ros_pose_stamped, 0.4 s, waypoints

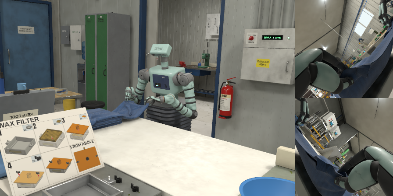R 443 -103 893, 61 41 -67, 52 43 74, 1, tips 12 32 104, 15 46 105, 3 45 104. L 440 114 891, 62 -39 -68, -53 42 -73, 1, tips 14 -34 103, 19 -47 105, 3 -49 104. Base. Camera 2106 1620 1386, -73 -66 -19, -67 74 3
right_pose: {position: {x: 0.4428, y: -0.1034, z: 0.8925}, orientation: {x: 0.404, y: 0.821, z: 0.349, w: 0.202}}
right_gripper: {position: 0.0006}
right_thumb: {thumb_x: 0.0124, thumb_y: 0.0321, thumb_z: 0.1036}
right_index: {index_x: 0.0154, index_y: 0.0456, index_z: 0.1048}
right_middle: {middle_x: 0.0034, middle_y: 0.0450, middle_z: 0.1042}
left_pose: {position: {x: 0.4399, y: 0.1140, z: 0.8915}, orientation: {x: -0.414, y: 0.817, z: -0.345, w: 0.205}}
left_gripper: {position: 0.0010}
left_thumb: {thumb_x: 0.0142, thumb_y: -0.0343, thumb_z: 0.1029}
left_index: {index_x: 0.0188, index_y: -0.0469, index_z: 0.1047}
left_middle: {middle_x: 0.0030, middle_y: -0.0490, middle_z: 0.1041}
base: {forward: 0.0000, left: 0.0000, turn_left: 0.000}

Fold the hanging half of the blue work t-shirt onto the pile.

right_pose: {position: {x: 0.4622, y: -0.1034, z: 0.9077}, orientation: {x: 0.498, y: 0.775, z: 0.365, w: 0.132}}
right_gripper: {position: 0.0000}
right_thumb: {thumb_x: 0.0146, thumb_y: 0.0481, thumb_z: 0.0972}
right_index: {index_x: 0.0165, index_y: 0.0348, index_z: 0.1000}
right_middle: {middle_x: 0.0034, middle_y: 0.0412, middle_z: 0.1022}
left_pose: {position: {x: 0.4603, y: 0.1151, z: 0.9071}, orientation: {x: -0.509, y: 0.769, z: -0.362, w: 0.137}}
left_gripper: {position: 0.0000}
left_thumb: {thumb_x: 0.0151, thumb_y: -0.0485, thumb_z: 0.0968}
left_index: {index_x: 0.0172, index_y: -0.0355, index_z: 0.0998}
left_middle: {middle_x: 0.0033, middle_y: -0.0452, middle_z: 0.1023}
